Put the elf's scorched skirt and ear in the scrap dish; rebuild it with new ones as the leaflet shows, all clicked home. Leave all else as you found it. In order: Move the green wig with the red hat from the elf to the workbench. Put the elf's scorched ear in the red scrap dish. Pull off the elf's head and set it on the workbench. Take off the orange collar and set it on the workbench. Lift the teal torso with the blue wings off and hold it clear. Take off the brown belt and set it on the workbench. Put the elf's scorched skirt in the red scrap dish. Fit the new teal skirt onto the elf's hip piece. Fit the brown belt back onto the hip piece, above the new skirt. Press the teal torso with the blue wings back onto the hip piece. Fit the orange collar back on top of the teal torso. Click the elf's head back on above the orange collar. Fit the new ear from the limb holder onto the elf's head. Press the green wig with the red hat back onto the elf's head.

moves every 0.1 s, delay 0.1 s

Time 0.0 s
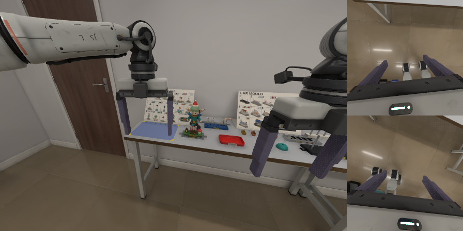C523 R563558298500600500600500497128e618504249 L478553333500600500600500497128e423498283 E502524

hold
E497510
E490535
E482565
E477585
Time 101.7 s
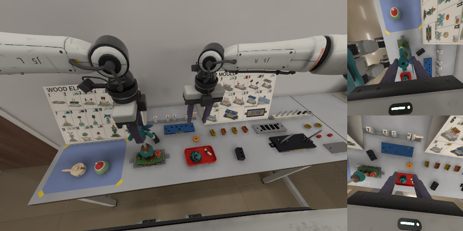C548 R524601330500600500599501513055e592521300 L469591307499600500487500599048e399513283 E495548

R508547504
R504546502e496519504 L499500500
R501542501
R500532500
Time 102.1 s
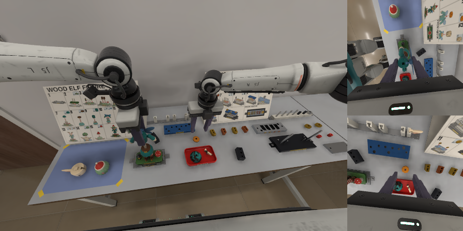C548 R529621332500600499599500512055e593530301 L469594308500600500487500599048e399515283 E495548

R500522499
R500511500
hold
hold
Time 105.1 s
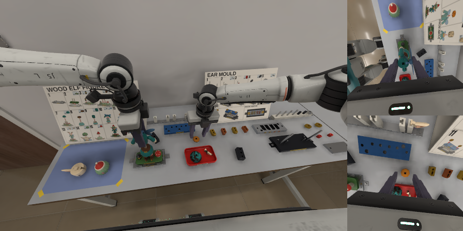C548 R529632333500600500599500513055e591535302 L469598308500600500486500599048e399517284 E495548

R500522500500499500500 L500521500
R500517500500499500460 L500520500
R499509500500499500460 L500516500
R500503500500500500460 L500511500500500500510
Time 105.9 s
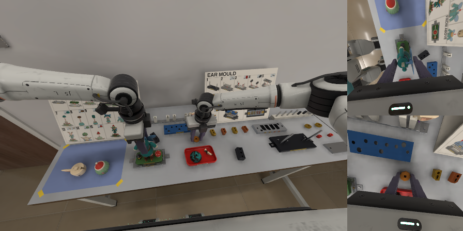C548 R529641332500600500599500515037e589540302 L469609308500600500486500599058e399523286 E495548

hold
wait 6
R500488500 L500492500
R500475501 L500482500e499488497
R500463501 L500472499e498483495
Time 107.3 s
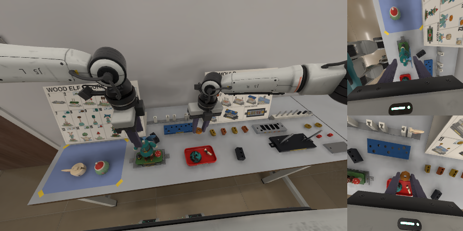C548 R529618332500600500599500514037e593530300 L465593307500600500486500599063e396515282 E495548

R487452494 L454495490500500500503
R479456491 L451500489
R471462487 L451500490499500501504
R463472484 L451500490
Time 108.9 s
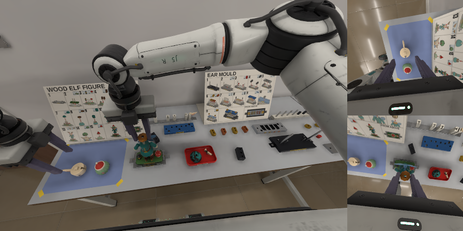C548 R470594306500600499599500514037e544514304 L394613291501600500487500599070e362535224 E495548

L499522500
L500510500
L500503500
hold
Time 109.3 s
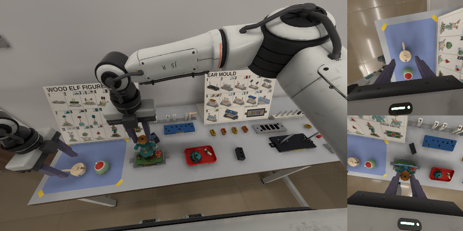C548 R469596306500600499599500514037e543516305 L393622291500600500487500599070e362536225 E495548

hold
R500503501
R500507501
R500508500
R500507500
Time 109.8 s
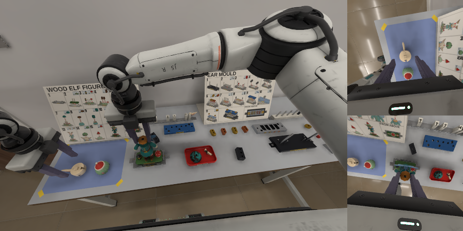C548 R469598306500600499599500513037e543517305 L393622291500600500487500599070e362536225 E495548

hold
hold
hold
hold
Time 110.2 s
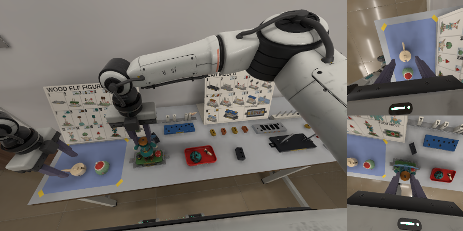C548 R469599306500600499599500514037e543518305 L393622291500600500487500599070e362536225 E495548

R500503500 L500512500
R500506500 L499524501
R500507501 L499532501
R500506501500500500510 L500533501
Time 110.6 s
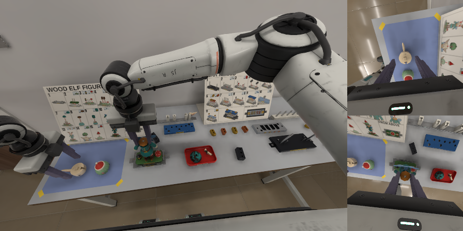C548 R469601306500600499599500514037e543518305 L393628291500600500487500599070e362536227 E495548

R500504500500500500509 L500527499e500501512
L500518500
L500508501
R500500500 L500503500
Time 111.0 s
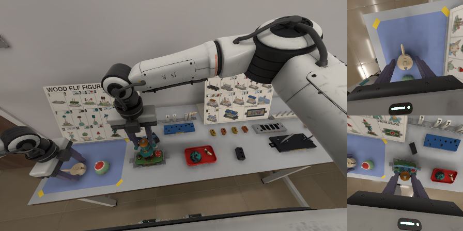C548 R469602306500600499599500514046e543519305 L393639291500600500487500599070e362537232 E495548

R500500500
L500500500500500500460
L500500500500500500460
L500500500500500500460
hold
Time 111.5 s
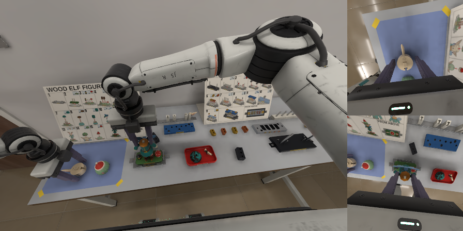C548 R469602306500600499599500514046e543519305 L393639291500600500487500599063e362537232 E495548

L500500500500500500460
L500500500500500500490
L500500500500500500490
L500500500500500500490
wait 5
R500488500 L500488500
R501475501500501500500 L500475500
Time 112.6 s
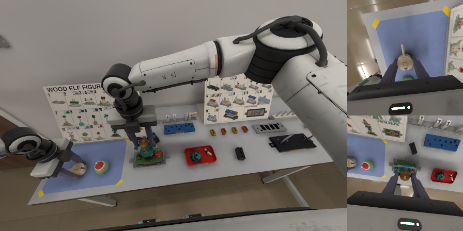C548 R469602306500600499599500514046e543519305 L393639291500600500487500599050e362537232 E495548

R505470505500504500500 L500463500
R511474511500508500495 L501455500
R516484518500512500500 L503451501
R520494522500516499492 L505450501
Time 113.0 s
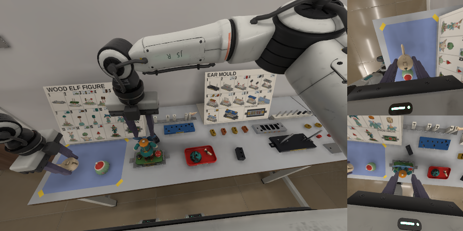C548 R472590309500600499600500505046e546514305 L393621291500600501487499599050e362536226 E495548

R522499524500517499500 L510451502
R522500524500517500497 L517453503
R523501524500518500500e518496500 L526458505
R523501524500518500497e517496500 L533464506e505482525
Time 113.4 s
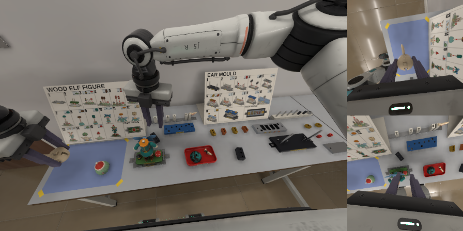C548 R482590320500600499598500479034e554513305 L399600292500600501487499599050e362533226 E495548

R522500524501517500500 L540472507
R522500524501517500496 L545479509
R523500524500517500500 L548487509
R523500524500517499500 L549492509
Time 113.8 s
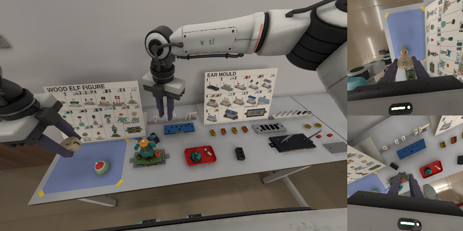C548 R492590330499600500589500454027e561513305 L417589296499600500487500599050e364526239 E495548

R522500524500517499500 L550497509e521482541
R522500524500517500500 L550499510e525482541
R523500524500518500500 L550500510e527487540
R523500524501518500500 L550500510e531489539
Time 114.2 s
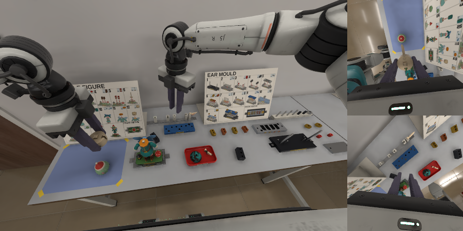C548 R501590341500600499574499433027e566514305 L438588300499600500487500599050e374517258 E495548

R522500524501517500500 L550500510e534489537
R522500524501517500500 L549500510e538491535
R522501523500517499500 L546504509e537495531
R520503522500517499500 L540509508
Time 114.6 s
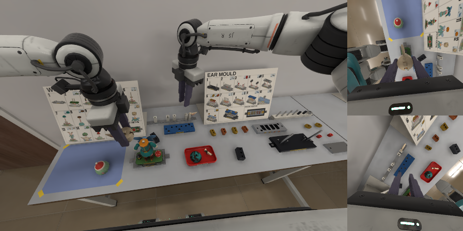C548 R511590351500600500553500415027e570515305 L460588304499600500487500599050e389513275 E495548

R518505520501517500500 L525515505
R518507519501517500500 L511517502
R516509517501517500500 L502511500
R514512516500517500500
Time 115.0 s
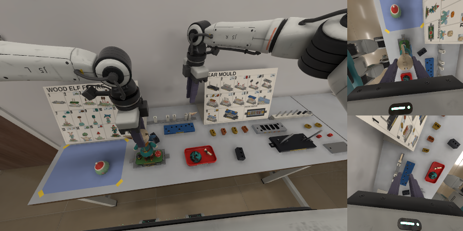C548 R519593360500600500530500404027e570517306 L470594306500600500487500599050e399514283 E495548

R515519516500513500500 L499500500
R516528517501508500500
R513536514501504499500
R509540510
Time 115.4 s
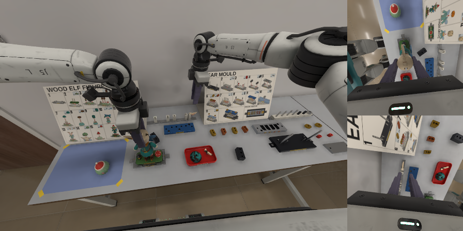C548 R526602367500600500513500401027e570523307 L469595306500600500487500599050e399515283 E495548

R504534505
R501523502
R500511500
hold
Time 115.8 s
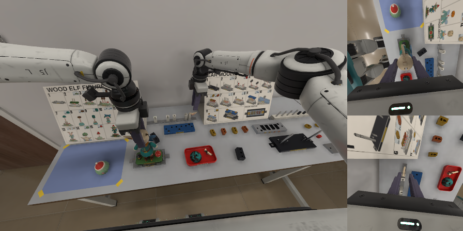C548 R527615369500600500513500401027e568531308 L469595306500600500487500599050e399515283 E495548

hold
hold
L500504500
L500508500500499500500
L500510500
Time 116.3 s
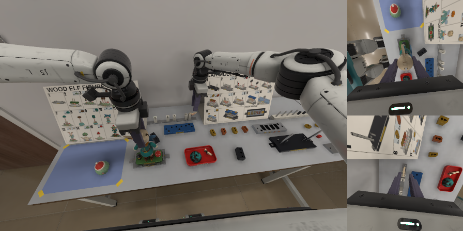C548 R528616369500600500512500401027e568531308 L469595306500600500487500599050e399515283 E495548

L500508500
L500506500
hold
hold
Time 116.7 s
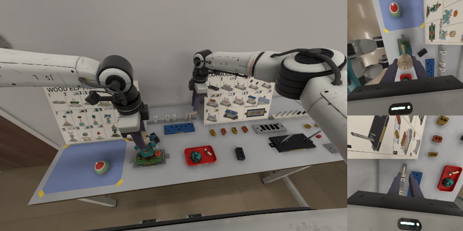C548 R528616369500600500513500401027e568531308 L469598306500600501486499599050e399516284 E495548

L500507500
L500510500
hold
hold
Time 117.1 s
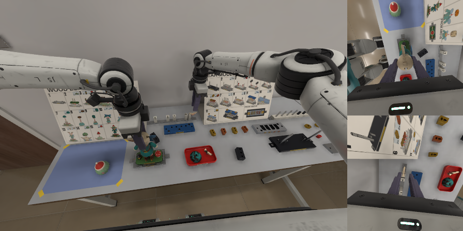C548 R528616369500600500512500401027e568531308 L469599306500600500486500599050e399517284 E495548

hold
L500503500
L500501500
L500499500
L501498500
hold
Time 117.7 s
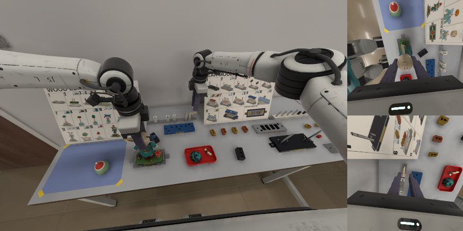C548 R528616369500600500513500401027e568531308 L469599306500600500486500599050e399517284 E495548

R500500500
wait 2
R502511502
R503521505 L500499500500500500510
R502528504 L500500500500500500509
R501529501
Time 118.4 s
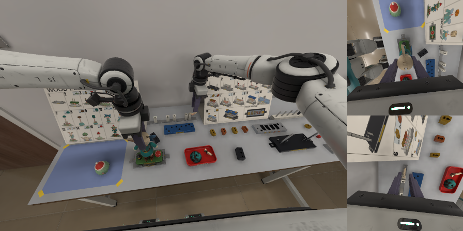C548 R528620370500600500512500401027e567534308 L469599306500600500486500599050e399517284 E495548

R501525500
R500517500 L500500500
R499509500
hold
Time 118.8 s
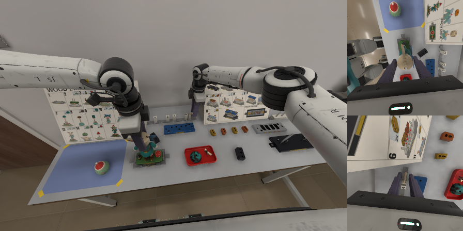C548 R529630370500600500512500401027e564541308 L469599306500600500486500599059e399517284 E495548

hold
R500499500500500500473
hold
hold
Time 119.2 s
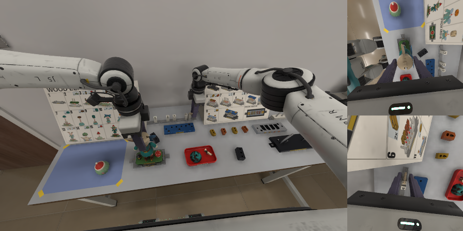C548 R528631370500600500513500401026e564541308 L469599306500600500486500599059e399517284 E495548

hold
hold
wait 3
R500493500 L500493500
R500485500 L500485500
